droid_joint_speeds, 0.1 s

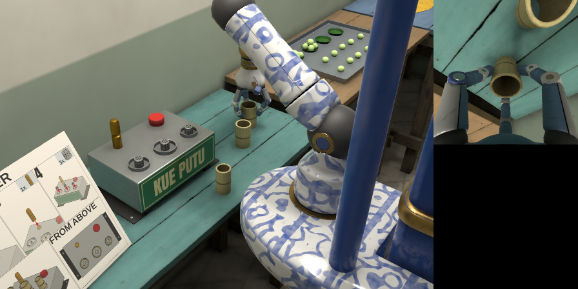R joints -1 53 -51 97 49 56 -88, 468 -274 797, 0 1 -100, 95 32 0, 47, tips 0 -31 146, 27 16 147, -28 16 147. Torso joints 466. Base. Camera -276 788 1573, 52 -63 -57, -77 -63 0

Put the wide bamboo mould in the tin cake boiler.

[0.00, 0.00, 0.00, 0.00, 0.00, 0.00, 0.00, 0.78, 0.000, 0.000, 0.000, 0.000, 0.000, 0.000, 0.000, 0.000, 0.000, 0.000, 0.000, 0.000, 0.00]
